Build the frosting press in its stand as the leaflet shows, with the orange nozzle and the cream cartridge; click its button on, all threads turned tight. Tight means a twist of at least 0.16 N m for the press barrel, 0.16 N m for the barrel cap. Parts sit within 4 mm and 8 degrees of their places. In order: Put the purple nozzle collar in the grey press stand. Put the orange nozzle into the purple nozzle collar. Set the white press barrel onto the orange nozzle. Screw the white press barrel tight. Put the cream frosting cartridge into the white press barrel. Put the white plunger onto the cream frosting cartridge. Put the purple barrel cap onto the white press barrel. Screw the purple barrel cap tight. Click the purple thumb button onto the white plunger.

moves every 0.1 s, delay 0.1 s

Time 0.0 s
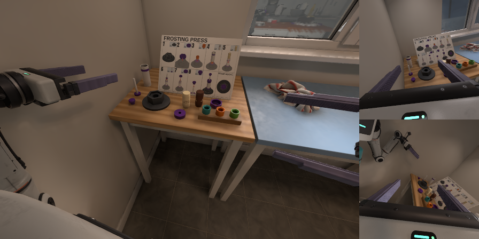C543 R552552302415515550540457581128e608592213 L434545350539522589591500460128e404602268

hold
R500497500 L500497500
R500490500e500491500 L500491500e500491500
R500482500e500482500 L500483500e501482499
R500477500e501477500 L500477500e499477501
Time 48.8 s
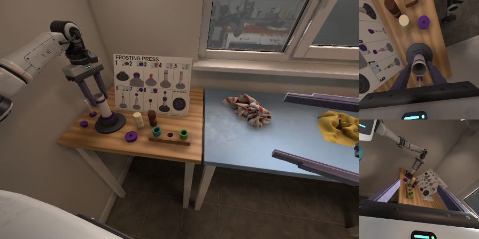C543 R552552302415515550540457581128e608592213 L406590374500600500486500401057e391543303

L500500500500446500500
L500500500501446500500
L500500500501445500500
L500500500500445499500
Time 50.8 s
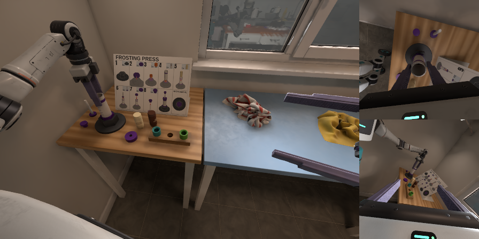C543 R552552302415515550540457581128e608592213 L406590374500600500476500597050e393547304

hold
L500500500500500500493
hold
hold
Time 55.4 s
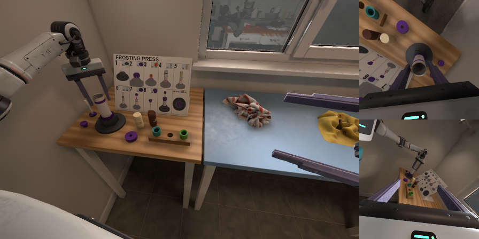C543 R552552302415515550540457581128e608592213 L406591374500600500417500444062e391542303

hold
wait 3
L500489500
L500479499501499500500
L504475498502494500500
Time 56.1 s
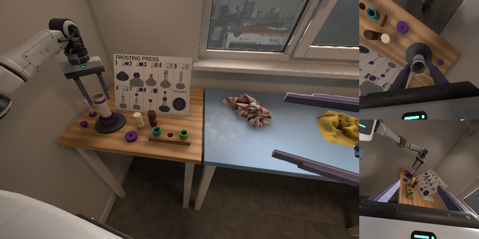C543 R552552302415515550540457581128e608592213 L406586374500600501418500443062e391540303

L509476497504487499500
L517482495508475497500
L524488493512464495500
L528492491514459493500
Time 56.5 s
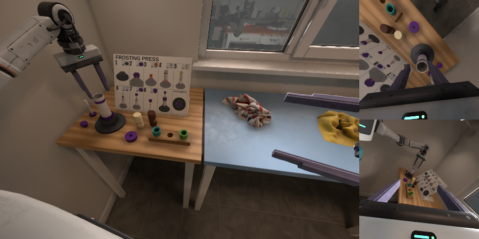C543 R552552302415515550540457581128e608592213 L413578372501599513443511419062e386540299

L530495491514458490500
L530501491513458487500
L529507492513459484500
L525510494513460482500
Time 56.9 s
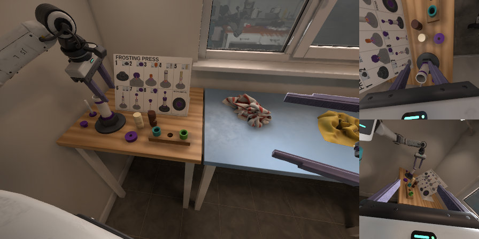C543 R552552302415515550540457581128e608592213 L426578369502593536504536407062e379542291

L521511495513461480500
L519513495512463478500
L519516495512464476500
L519518495512465474500
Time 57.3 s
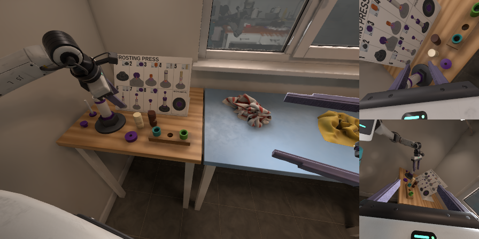C543 R552552302415515550540457581128e608592213 L435584367504583556564541435062e374542284

L520519495512466472500
L520519495512469471500
L518519495511473472500
L513514496508480477500
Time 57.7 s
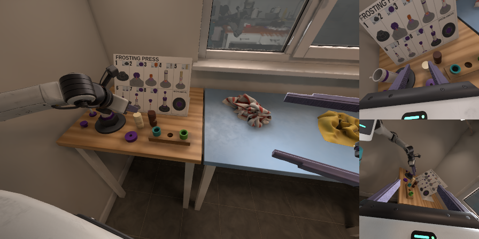C543 R552552302415515550540457581128e608592213 L444592364506569573597514479062e373545281

L509509498505487484500
L505504499502493492500
hold
L500500500500500499500
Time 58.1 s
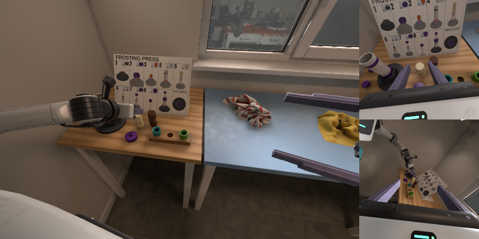C543 R552552302415515550540457581128e608592213 L446595364506564576600500491062e373547282

hold
L499500500500500500500
L500502501500500501497
L500508506
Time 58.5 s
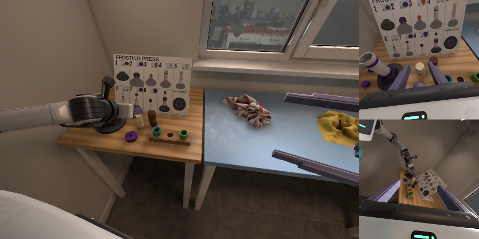C543 R552552302415515550540457581128e608592213 L446595364507564577600500491062e373547282

L500515510500499500500e506505507
L501517511500499500500
L501516511500499500496
L500514508
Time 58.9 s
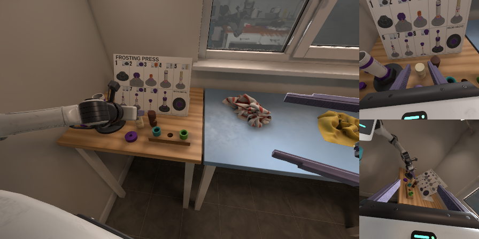C543 R552552302415515550540457581128e608592213 L446602368505564576600500493055e375550285

L501509506500500500496
L500505503
hold
hold
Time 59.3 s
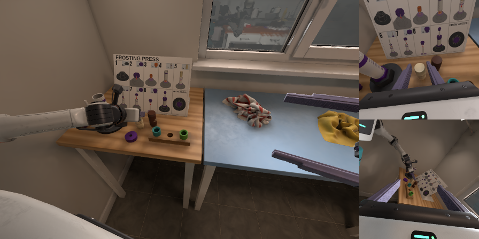C543 R552552302415515550540457581128e608592213 L446604370505564576600500493051e376551285

L500499500500500500496
hold
L500500500500500500496
hold
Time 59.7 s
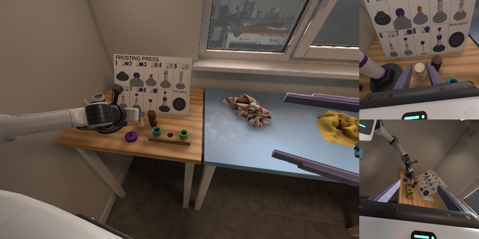C543 R552552302415515550540457581128e608592213 L446604370505564576600500493043e376551285

L500500500500500500496
hold
L500500500500500500496
hold
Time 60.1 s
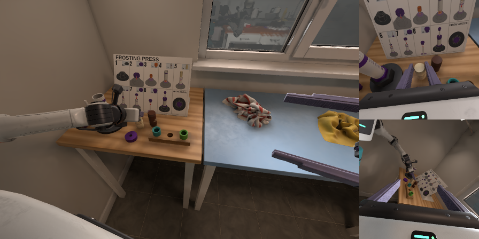C543 R552552302415515550540457581128e608592213 L446604370505564576600500493037e376551285

hold
hold
L498490502500499500496
L495478505500497500500
L489465510500494500500
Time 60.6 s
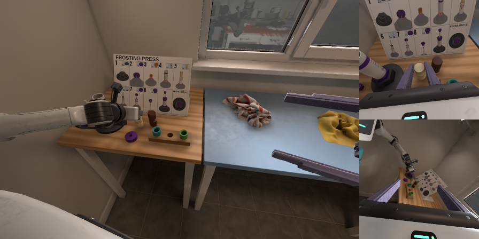C543 R552552302415515550540457581128e608592213 L445600371504564576600500495037e376550285

L483458514500491500500
L480454516500489500500
L481454516501489500500
L480454516501489501500
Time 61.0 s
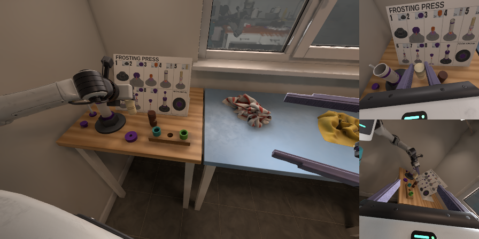C543 R552552302415515550540457581128e608592213 L437581377493565576600500510037e378548289

L478455515501489501500e509492513
L473457511500488500500
L467461506500486500500
L460472498501487500500
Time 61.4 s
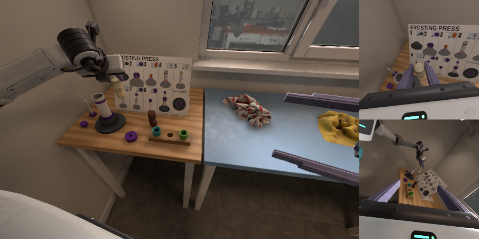C543 R552552302415515550540457581128e608592213 L425562382478565573596501528037e381544294

L456484490501489500500
L459493486500491500500
L467499487500492501500
L479504492500495501500
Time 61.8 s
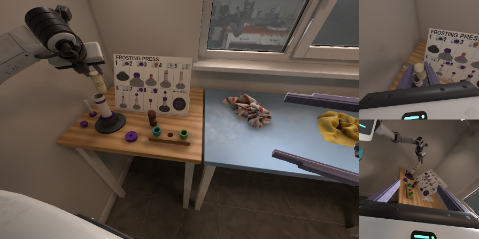C543 R552552302415515550540457581128e608592213 L408558377468564570591501541037e375541286

L490508496
L497506498500499500500
hold
hold
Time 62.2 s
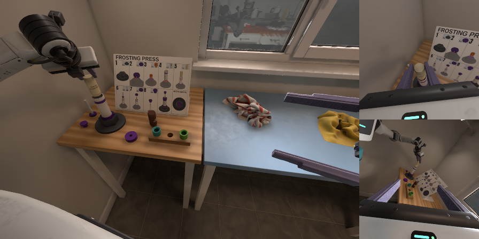C543 R552552302415515550540457581128e608592213 L406560375466564569590501544037e374540284

hold
L500503500
L500508500
L500512500
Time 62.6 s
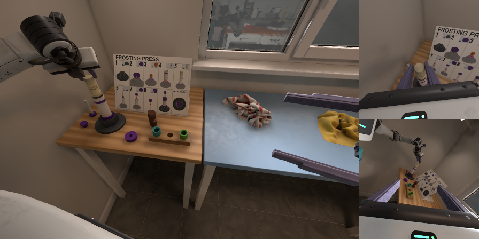C543 R552552302415515550540457581128e608592213 L406562376466564569590501544037e373541283

L500514500
L500519500
L500523499
L500524500
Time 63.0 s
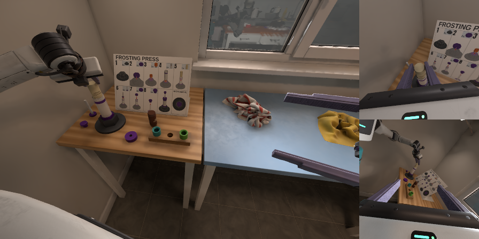C543 R552552302415515550540457581128e608592213 L406570376466564569590501544037e372541281

L500524500
L500521500
L501516500
L500509499
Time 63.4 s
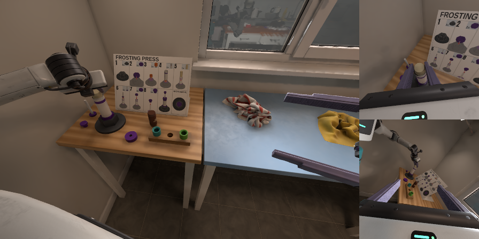C543 R552552302415515550540457581128e608592213 L406579376466564569590501544037e372542280

L500503499
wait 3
L500500500500500500517
hold
hold
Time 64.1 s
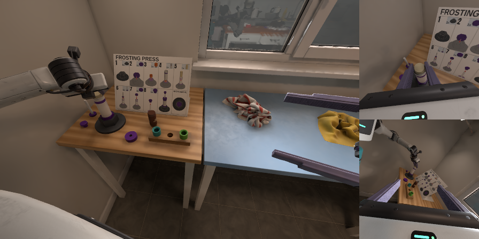C543 R552552302415515550540457581128e608592213 L406580376466564569590501543037e372542280

hold
hold
hold
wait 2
L502490495
